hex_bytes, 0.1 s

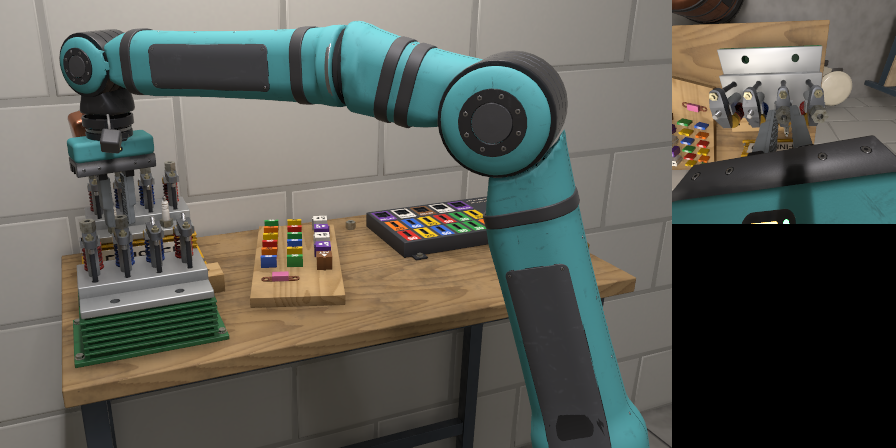R -322 340 943, 0 100 -1, -85 0 -53, 18. Base. Camera 531, 0 35 94, 100 0 0

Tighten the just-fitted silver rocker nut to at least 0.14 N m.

80080B8037FD7FEA82FFD800800800
